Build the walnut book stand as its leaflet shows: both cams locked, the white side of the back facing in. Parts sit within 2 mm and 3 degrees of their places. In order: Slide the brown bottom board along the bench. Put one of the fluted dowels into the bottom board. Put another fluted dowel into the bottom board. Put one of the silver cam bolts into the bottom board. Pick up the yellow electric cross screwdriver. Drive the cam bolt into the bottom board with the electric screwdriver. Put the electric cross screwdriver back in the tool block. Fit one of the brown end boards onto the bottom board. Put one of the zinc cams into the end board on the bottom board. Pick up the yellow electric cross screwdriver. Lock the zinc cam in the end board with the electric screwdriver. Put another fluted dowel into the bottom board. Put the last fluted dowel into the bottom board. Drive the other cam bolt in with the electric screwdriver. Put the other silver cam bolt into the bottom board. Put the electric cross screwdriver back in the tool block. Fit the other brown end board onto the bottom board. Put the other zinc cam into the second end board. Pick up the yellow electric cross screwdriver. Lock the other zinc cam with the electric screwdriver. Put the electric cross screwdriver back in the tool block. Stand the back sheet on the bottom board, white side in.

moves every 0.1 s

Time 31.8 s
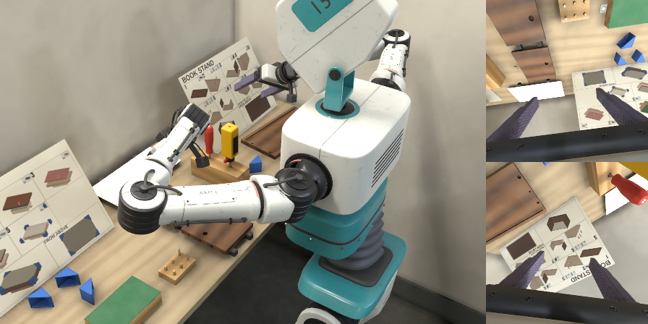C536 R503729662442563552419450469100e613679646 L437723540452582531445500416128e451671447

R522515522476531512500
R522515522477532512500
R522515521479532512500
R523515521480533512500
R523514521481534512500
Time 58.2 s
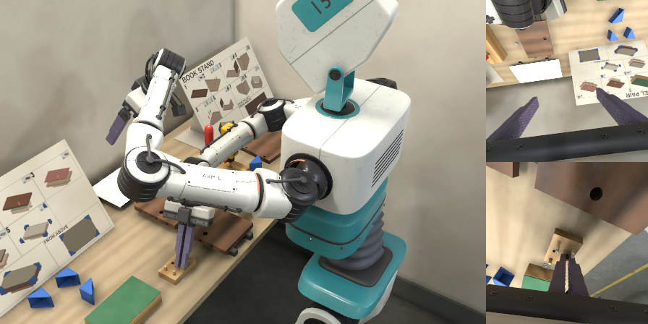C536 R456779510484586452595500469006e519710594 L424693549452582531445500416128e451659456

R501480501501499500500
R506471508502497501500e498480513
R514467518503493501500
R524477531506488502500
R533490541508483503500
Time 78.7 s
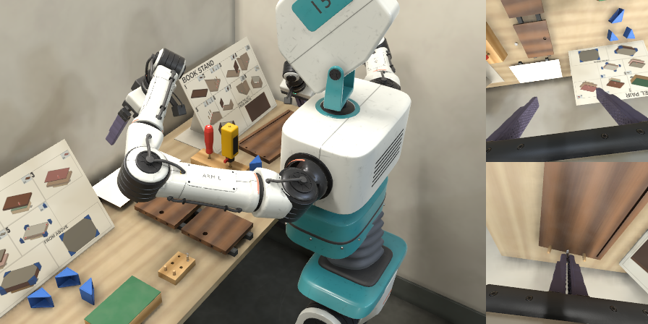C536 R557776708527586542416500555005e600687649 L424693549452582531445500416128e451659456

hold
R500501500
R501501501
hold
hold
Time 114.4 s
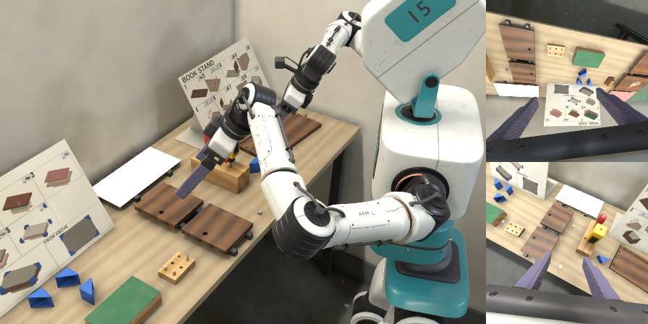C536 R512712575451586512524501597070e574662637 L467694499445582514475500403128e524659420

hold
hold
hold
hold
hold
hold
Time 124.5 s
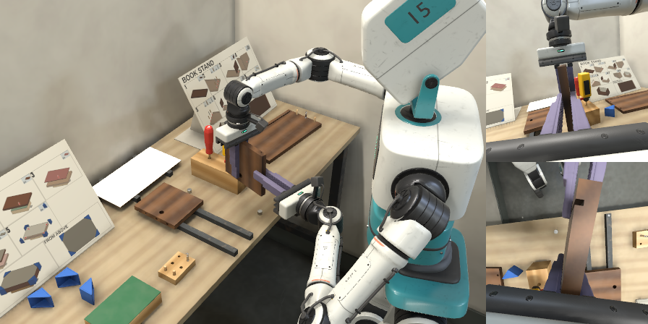C536 R494749573501600499425500434016e553683620 L508734557434501575575500566017e540741432

hold
hold
hold
hold
R489499513 L506501492
R480499524 L512500486
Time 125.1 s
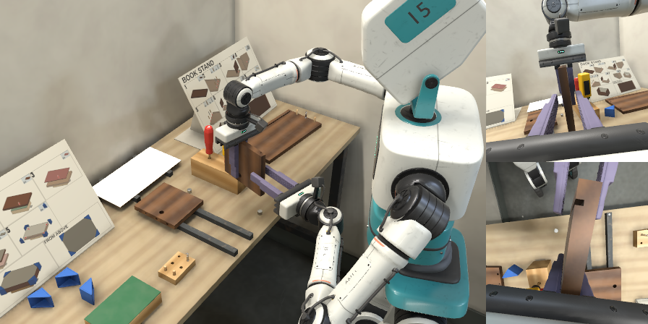C536 R492749575500600500425500434016e553683620 L509734556434500575575500566040e541741431

R486499518 L509500490
L503500497
R499499500
hold
R500499500
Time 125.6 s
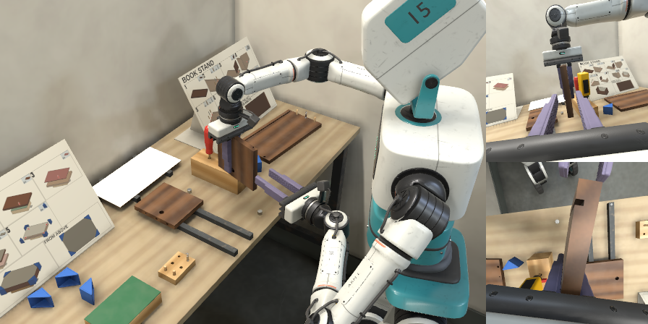C536 R489749579500600500425500434016e552683619 L511734553434500575575500566040e542741429

hold
hold
R500498500
hold
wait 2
R497482506 L498515510490503494492e485489508
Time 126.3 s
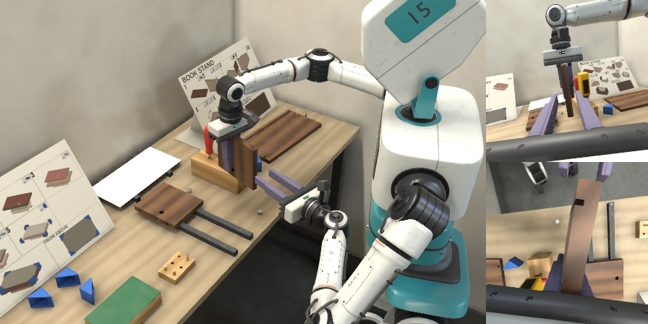C536 R489748580501600500425500434016e552683619 L511735554435503576576500565040e542741429

R493464512 L496531521479506489500e469480520
R491457515 L496537524475508487500e463475528
R491460516 L497538523474508486500e463473531
R490461518 L498536521475509486500e466469535
R489464520 L499536521475509486500e469467537
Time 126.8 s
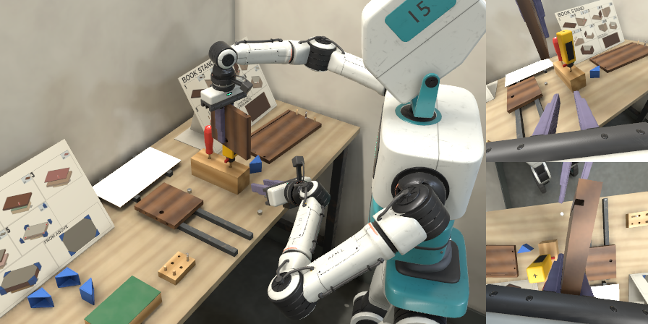C536 R483726589500600499425500434016e552673617 L509755566453551572586507551032e525728443

R486470525 L499536520475510486500
R484478528 L500534519476510485500
R489488518 L500534518476510484500
R496496506 L501530517478510485500
L502517510487507491500
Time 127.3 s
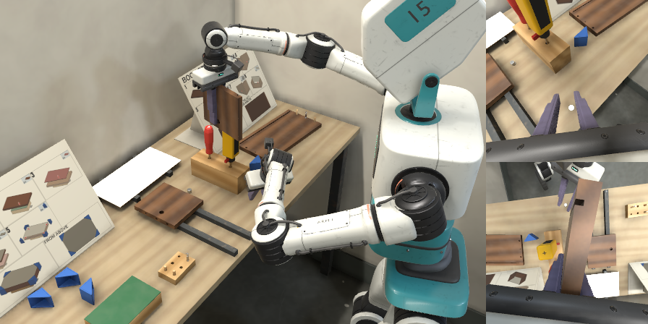C536 R478718598500600500425500434016e549668612 L508772577482586549595501533032e515713467

hold
hold
L500500499
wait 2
L500500500
R500500499
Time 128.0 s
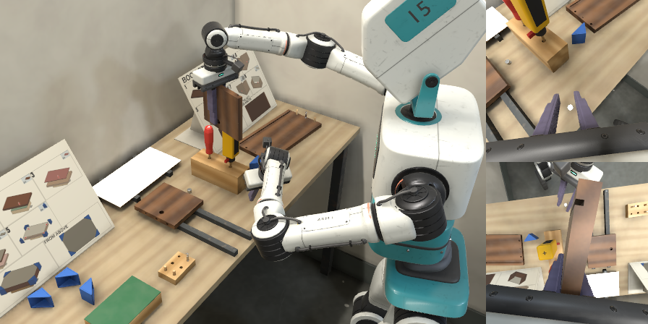C536 R478718598500600500425500434016e550668612 L508773577484586548595501532032e515712470

hold
R500500500
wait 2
L500500501500490499500
L500500501500482499500
L500499501500487500500
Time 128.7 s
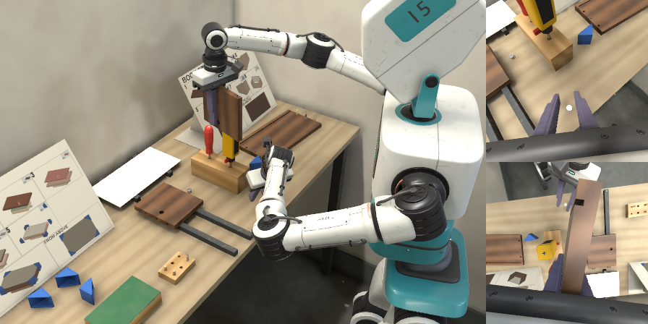C536 R478719598500600500425500434016e550668612 L508773577478587545590500544032e516713472

L500499500
L500500499500499500500
hold
hold
L501509497499495500500
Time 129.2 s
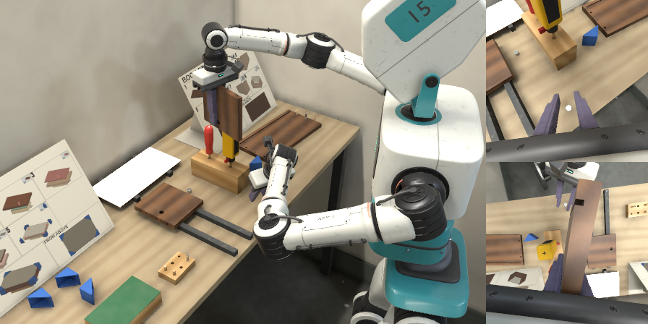C536 R478719598500600500425500434016e550668612 L508773577476586544587500549032e516714472

L502517493499489500500
L503519493500489500500
L502517494500491501500
L501515497500494500500
L501513499500498500500
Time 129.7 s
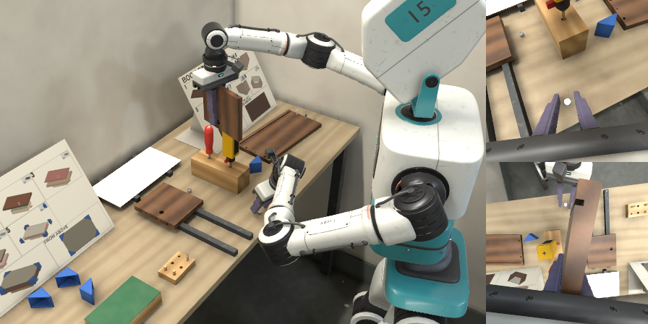C536 R478719598500600500425500434016e550668612 L509782574469587539578500562032e519720474

L500507500e500500500
L500503500
hold
L500500499500500500468
hold
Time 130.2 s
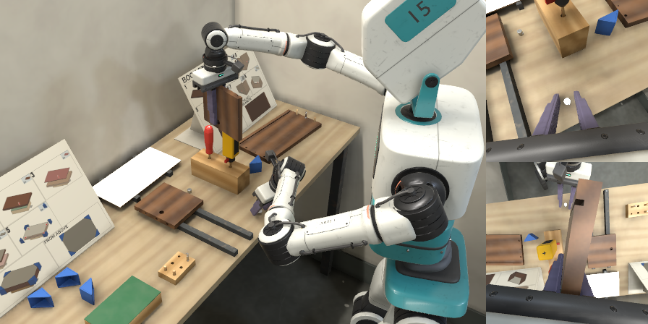C536 R478719598500600500425500434016e550668612 L509784574469587539578500562032e520720474

hold
hold
hold
hold
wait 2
R514499517500515500500 L500488501
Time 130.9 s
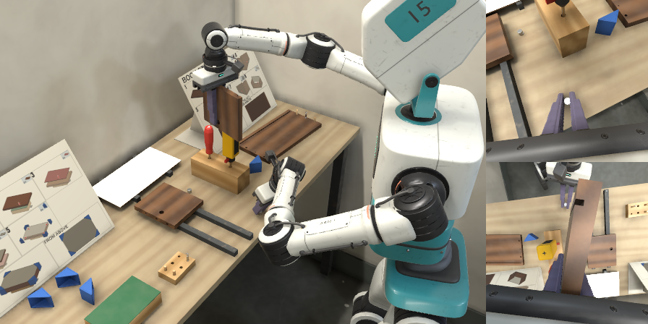C536 R478719598500600500423500436016e550668612 L509783574469587539578500562013e520720473

R528499535500529500500 L500476501
R535499544499535500500e533501543 L501471501
R535500543499535499500e532499536 L500473500
R533499541499535498500 L499483499
R533499542499535499500
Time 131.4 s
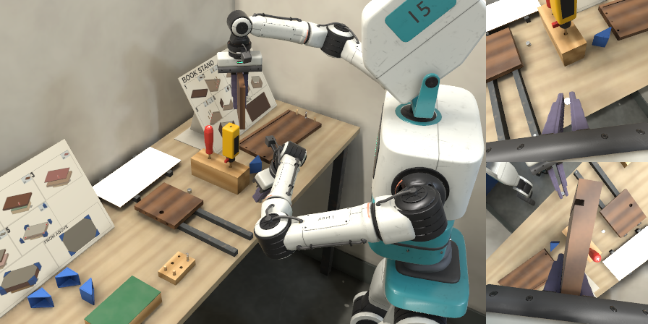C536 R496719621500600499400500497016e566669633 L509771574469587539578500562013e517715474

R533499542500535499500
R534500542500535499500
R533500541500535499500
R533500541500535499500e532501516 L500500500
R532502541500534499500e532502514
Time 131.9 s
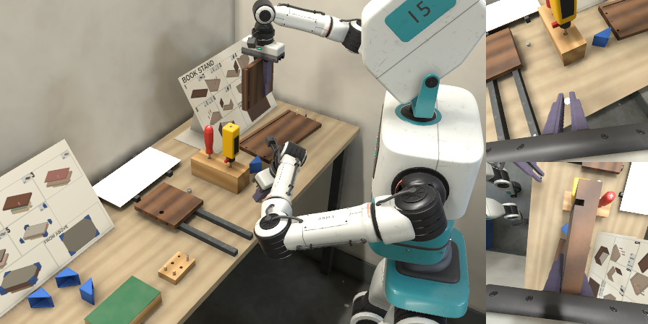C536 R514719645500600499420501560016e584672645 L509771574469587539578500562013e517715474

R532506541500534499500e530505512
R531512540500533499500e529507510
R530516538500532500500
R528520535501530500500 L500499500
R527524534501529499500
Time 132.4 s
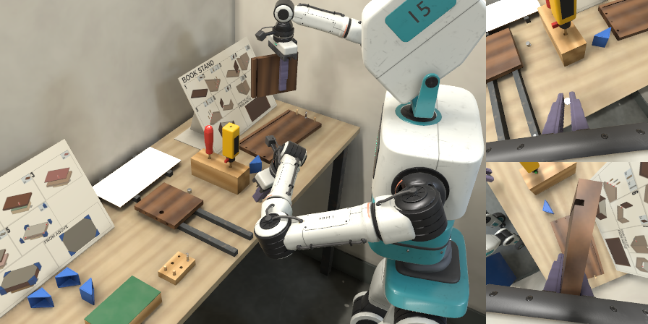C536 R530728666501600499469501595016e600676651 L509771574469587539578500562013e517715474

R525529532500527499500
R523532530500525500500
R523533529501524500500
R523534529501524500500
R523534528501524500500
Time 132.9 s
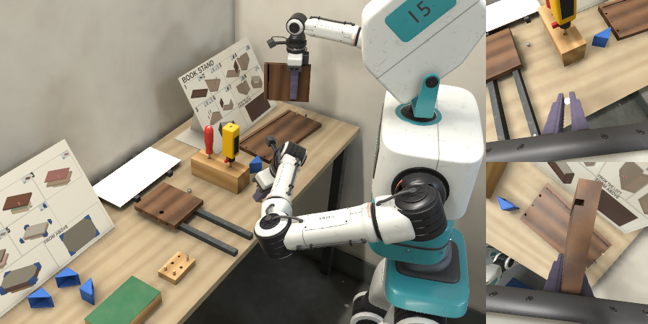C536 R543746683501600499517501599016e610682653 L509771574469587539578500562013e517715474

R522534528501524500500
R522534528500523500500
R523534529500523500500
R523533529501524500500
R521531527502522500500
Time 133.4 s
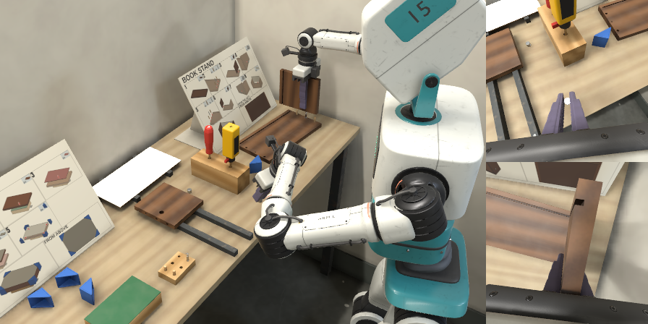C536 R555766698502600498558501581016e612687653 L509771574469587539578500562013e517715474

R512519516501514501500e499501500
R504505505
R500498500501500500500
hold
R500499501
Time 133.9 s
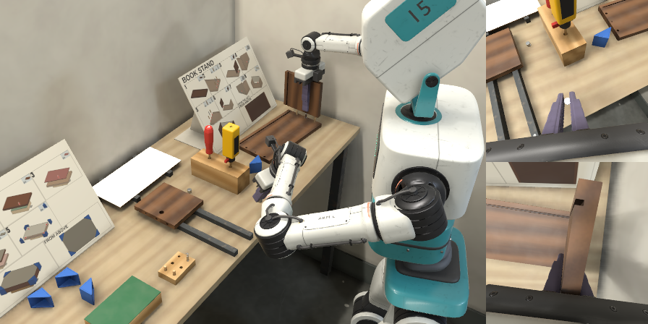C536 R557769701501600499565500576016e611687653 L509771574469587539578500562013e517715474

R504501506
R508503510501500501500
R507505508502500501500
R504507505
R501508502
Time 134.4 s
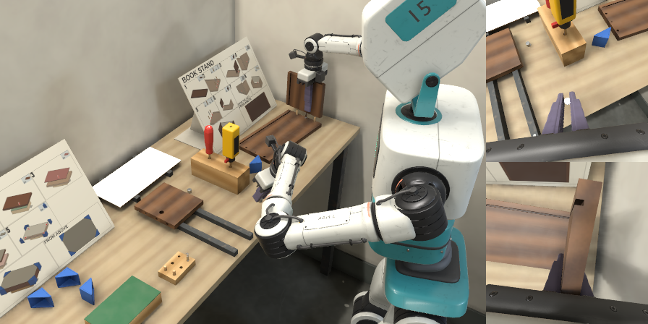C536 R560772705500600501565499576016e611688653 L509771574469587539578500562013e517715474

R500507500
R500506500
R499506500
R499507499
R500507499
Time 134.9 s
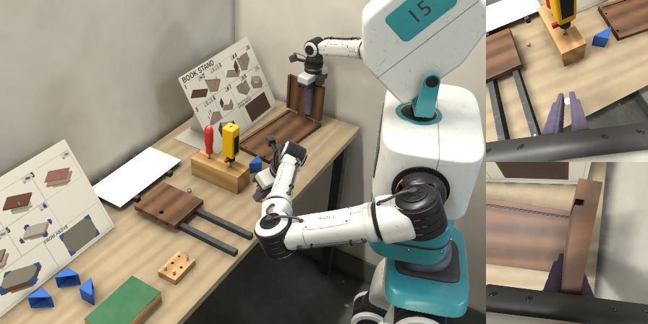C536 R560775705500600501565499576016e611689652 L509771574469587539578500562013e517715474

R500509499499499499500
R500511499
R500514499499499498500
R500516499
R501518498
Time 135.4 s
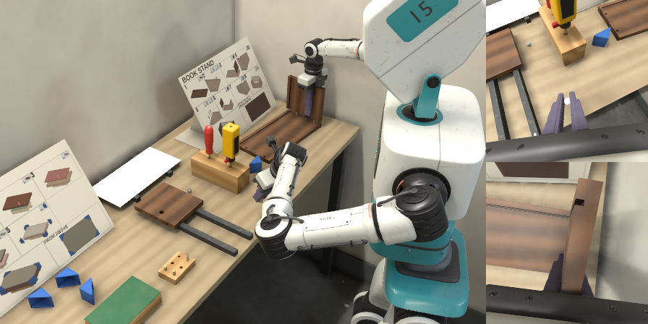C536 R560777705500600501565499576015e609690652 L509771574469586539578500562013e517715474

R501519498499499497500
R501516498498499498500
hold
hold
R503516497496499494500
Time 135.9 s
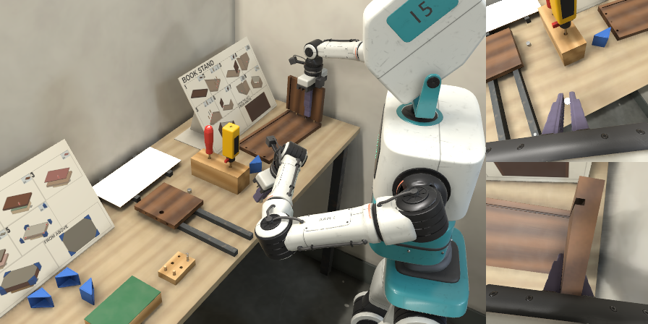C536 R560777705500600500565500576016e608690652 L509771574469586539578500562013e517715474

R504516496494499493500
R501516499499499498500
R499516501503499502500
R501515499498499497500
R503515497494499493500
